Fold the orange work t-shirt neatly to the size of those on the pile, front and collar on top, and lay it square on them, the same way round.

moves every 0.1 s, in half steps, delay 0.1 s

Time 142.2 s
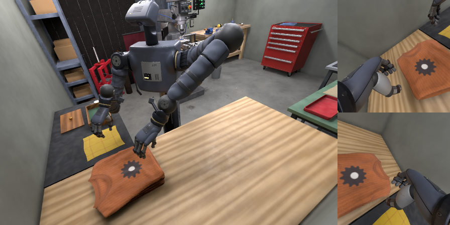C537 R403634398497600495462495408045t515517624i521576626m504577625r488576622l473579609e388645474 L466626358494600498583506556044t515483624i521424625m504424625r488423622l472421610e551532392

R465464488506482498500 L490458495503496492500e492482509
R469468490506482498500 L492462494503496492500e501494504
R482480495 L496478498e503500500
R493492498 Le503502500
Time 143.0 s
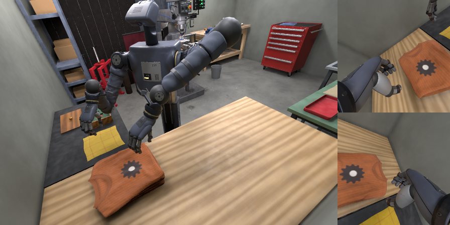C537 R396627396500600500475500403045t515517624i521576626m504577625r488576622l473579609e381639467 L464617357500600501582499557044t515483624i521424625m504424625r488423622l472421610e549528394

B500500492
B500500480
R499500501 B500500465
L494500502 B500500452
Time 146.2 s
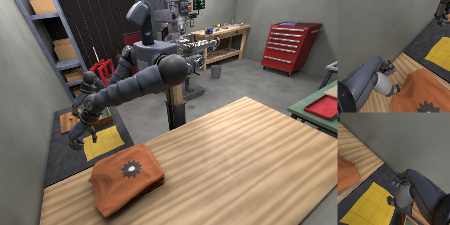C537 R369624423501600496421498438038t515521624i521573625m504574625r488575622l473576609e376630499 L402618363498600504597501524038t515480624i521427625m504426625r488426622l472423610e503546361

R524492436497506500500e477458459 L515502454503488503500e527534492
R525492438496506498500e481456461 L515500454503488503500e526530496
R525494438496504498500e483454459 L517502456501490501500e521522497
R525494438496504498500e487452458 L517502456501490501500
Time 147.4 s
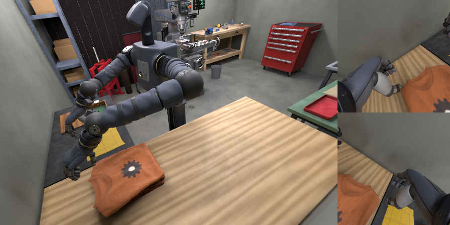C537 R384620382503599490414497449038t515521624i521573625m504574625r488575622l473576609e372600471 L412619333492599509589503546038t515480624i521427625m504426625r488426622l472423610e513556360

R513494464e513468475 L509500474
R503498489499502499500 L502500493500498500500
hold
R497500505
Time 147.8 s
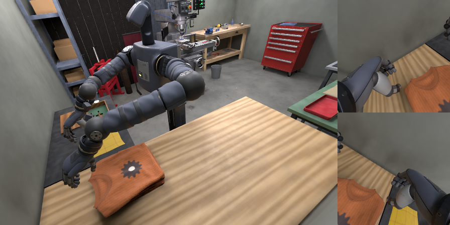C537 R387620375504599488413497451038t515521624i521573625m504574625r488574622l473576609e375593465 L413620329491599509587503549038t515480624i521427625m504426625r488426622l472423610e514557360

hold
hold
L501500499
L501500499
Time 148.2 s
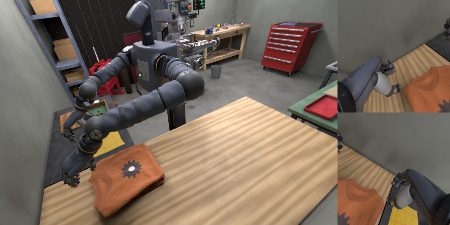C537 R387620375504599488413497451038t515521624i521573625m504574625r488575622l473576609e375593466 L413620329491599509587503549038t515480624i521427625m504426625r488426622l472423610e514557360

hold
hold
hold
hold
R500502500 L500504500
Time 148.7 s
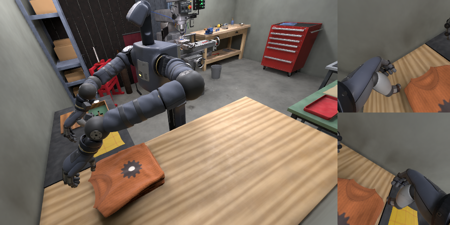C537 R387620375504599488413497451038t515521624i521573625m504574625r488575622l473576609e375593466 L413620329491599509587503549038t515480624i521427625m504426625r488426622l472423610e514557360

R500510500e500510500 L500512500e500514500
R500524500e500524500 L499524501e500526500
R500536500e500534500 L500534500e500536500
R500546500e500542500 L500544500e500540500
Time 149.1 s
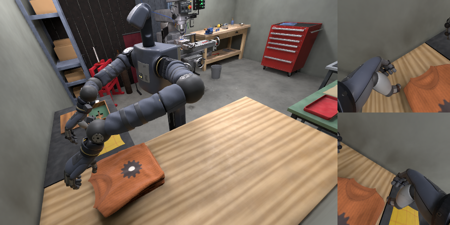C537 R387625375504599488413497451038t515521624i521573625m504574625r488575622l473576609e375598466 L413625329491599509587503549038t515480624i521427625m504426625r488426622l472423610e514562359

R500552500e500548503 L500552500e499544499
R500542500e500542500 L499542501e500542500
R500540500e500540500 L500538500e500540500
R501540501e500542500 L501540501e500540500
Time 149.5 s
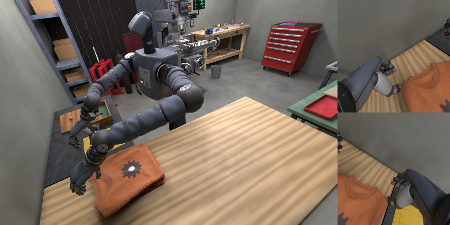C537 R387634375504599488413497451038t515521624i521573625m504574625r488575622l473576609e375605466 L413634328491599509587503549038t515480624i521427625m504426625r488426622l472423610e514569359

R501540501e500542500 L501542501e500542500
R500540500e500542500 L499540501e500542500
R500540500e500540500 L500540500e500542500
R500540500e500540500 L500540500e500540500
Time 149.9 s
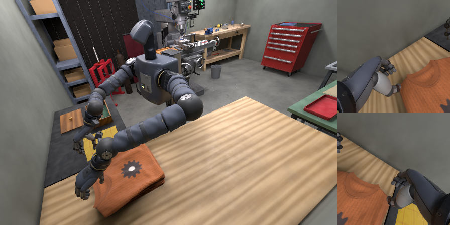C537 R387643375504599488413497451038t515521624i521573625m504574625r488575622l473576609e375614466 L413643329491599509587503549038t515480624i521427625m504426625r488426622l472423610e514578359

R499538501e500540500 L500538500e500540500
R499538501e500540500 L500538500e500540500
R500538500e500538500 L500538500e500540500
R500540500e500538500 L500538500e500538500
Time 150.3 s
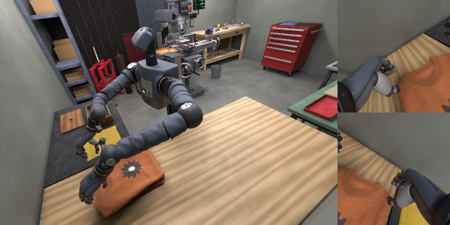C537 R387652375504599488413497451038t515521624i521573625m504574625r488574622l473576609e375623466 L414652328491599509587503549038t515480624i521427625m504426625r488426622l472423610e514587359

R501538501e500538500 L500536500e500538500
R501530501e499534499 L500530503e501536501
R500518500e499524499 L501518501e501528501
Re499508499 L500506500
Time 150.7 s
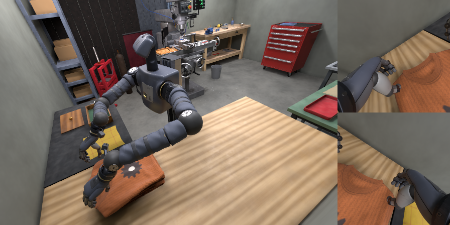C537 R387659375504599488413497451038t515521624i521573625m504574625r488574622l473576609e375631466 L413659329491599509587503549038t515480624i521427625m504426625r488426622l472423610e514595359

hold
hold
hold
hold
R499512501 L500512500
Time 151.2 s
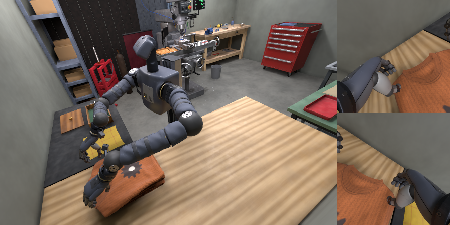C537 R387659375504599488413497451038t515521624i521573625m504574625r488575622l473576609e375632465 L413659328491599509587503549038t515480624i521427625m504426625r488426622l472423610e514597360

R500522503e496502504 L500522503
R501526501e494498505 L500526503
R500524500e496498504 L499524501
R500526500e496500504 L500524500
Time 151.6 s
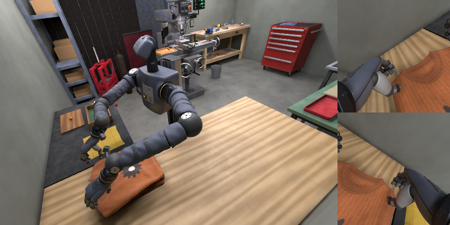C537 R387663376504599488413497451038t515521624i521573625m504574625r488575622l473576609e374633466 L413663329491599509587503549038t515480624i521427625m504426625r488426622l472423610e513598359

R500526500e496500504 L500526500
R499524501e496498504 L499524501
R499524501e496498504 L499524501
R499524501e497500503 L500526503
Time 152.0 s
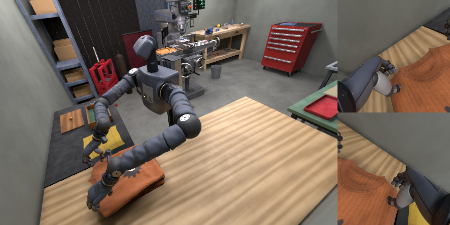C537 R387670376504599488413497451038t515521624i521573625m504574625r488575622l473576609e373632467 L413669329491599509587503549038t515480624i521427625m504426625r488426622l472423610e512600359

R500524500e497498503 L501524501
R500524500e497498503 L500524500
R500524500e499498501 L500526500
R500524500e500502500 L500524500e497518497
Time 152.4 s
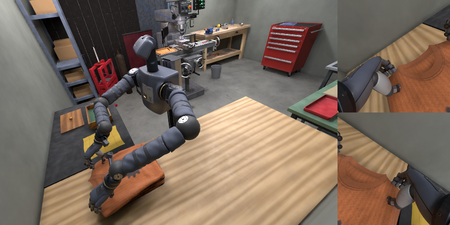C537 R387674376504599488413497451038t515521624i521573625m504574625r488575622l473576609e372632468 L413674329491599509587503549038t515480624i521427625m504426625r488426622l472423610e511601358

R501522501 L500522500e497522497
R501520501 L500520500e499516499
R500518500 L500518500
R499514501 L501512501
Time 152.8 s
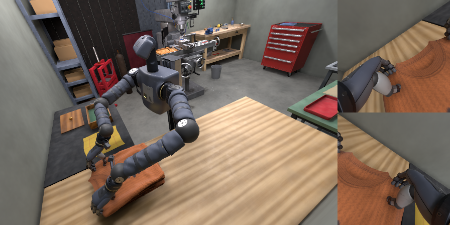C537 R387680376504599488413497451038t515521624i521573625m504574625r488574622l473576609e373634468 L413680329491599509587503549038t515480624i521427625m504426625r488426622l472423610e510605358

hold
R500504500501500501500t500499501
Lt500501501
L500506500
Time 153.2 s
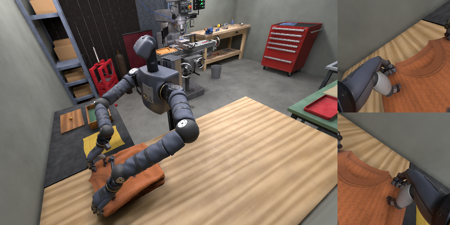C537 R387680376503599488413497451038t515521624i521573625m504574625r488574622l473576609e373634468 L413680329491599509587503549038t515479624i521427625m504426625r488426622l472423610e510605358

hold
hold
Rt500498500 L500506500
R500506500
R500508500 L500504500t501502500
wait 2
Rt500498500
hold
Rt500497500m500499500
Rt500497501
hold
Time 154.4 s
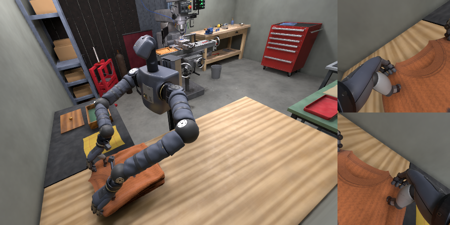C537 R387681376503599488413497451038t515520624i521573625m504573625r488574622l473576609e373634468 L413680329491599509587503549038t515480624i521427625m504426625r488426622l472423610e510605358

hold
Rt500498501i500499500r500499500l500499500 Lt501501500r500501500l501499500
Rt500504500i500495500m500495500r500495500l500495500 Lt500496500i500504500m500504500r500505500l501504500
Rt500505500r500495500 Ll500503500
Rt500506500i500495500m500495500r500495500l500495500 Lt500496500i500504500m500504500r500505500
Rt500506500i500495500m500495500r500495500l500495500 Lt500495500i500504500m500504500r500505500l500503500
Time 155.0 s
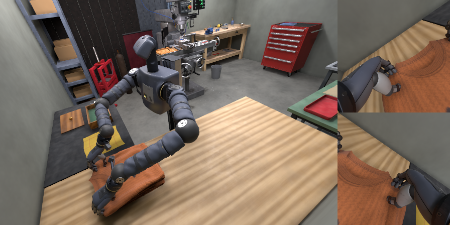C537 R387680376503599488413497451031t515523625i521569625m504569625r488570622l473572609e373634468 L413680329491599509587503549033t515478624i521430625m504430625r488430622l472426610e510605358

Rt500506499i500495500m500495500r500495500l500495500 Li500504500m500504500r500505500l500504500
R497508500500500500500t500507499i500494500m500495500r500494500l500495500 Lt500495500i500504500m500504500r500505500l500504500
Rt500507499i500494500m500495500r500494500l500495500 Lt500494500i500504500m500504500r500505500l500505500
Rt500501500i500494500m500495500r500494500l500495500 Lt500494500i500505500m500504500r500505500l500505500
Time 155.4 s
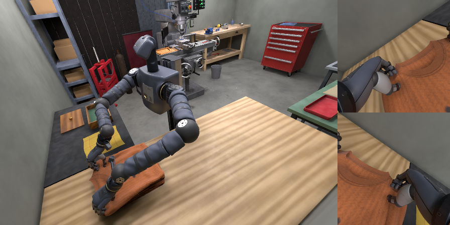C537 R387680376503599488413497451023t515526625i521562626m504564625r488564622l472565609e373634468 L413680329491599509587503549027t515476625i521435625m504434625r488436622l472430610e510605358

Ri500494500m500494500r500494500l500495500 Lt500493499i500505500m500505500r500505500l500506499
Ri500494500m500494500r500494500l500495500 Lt500492499i500505500m500505500r500505500l500506499
R499508499i500493500m500494500r500494499l500495500 Lt500492499i500505500m500505500r500506500l500506500
Ri500493499m500494499r500494499l500495500 Li500505500m500505500r500506500l500505500
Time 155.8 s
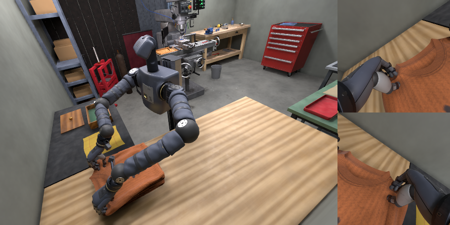C537 R387680376503599488413497451017t515525625i521555626m504559626r488557622l472559609e373634468 L413680329491599509587503549018t515472625i521441626m504439625r488442622l472438609e510605358

Ri500492498m500494499r500494500l500495500 Lt500493500i500506500m500505500r500506500l500505500
Rm500494499r500495500l500495500 L501504499t500493500i500506500m500506500r500506499l500505500
R500506500m500495500r500494500l501495500 Lt500493499i500507499m500506499r500506499l501505500
Rm500495500l501496500 L500506500t500491499i500507498m500506499l501505500
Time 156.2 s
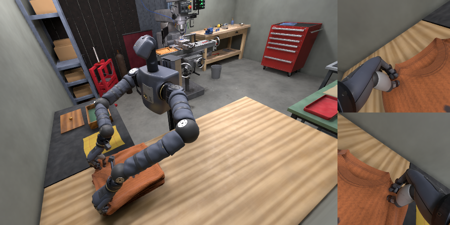C537 R387680376503599488413497451010t515525625i521547625m504551625r487550622l472552609e373634468 L413680329491599509587503549006t515467625i521447626m504446626r487451622l472445609e511605358

R500508500t500506499m500499500 Lt500491499i500506498m500506499l500505500
Rt501523494i499491496m500496497 Lt500497499m500505500l500504500
Rt504538486i498484492m501493495 L501504499m500505500
Rt505542480i497480489m501490495 Lt502477492i499510496m500504497
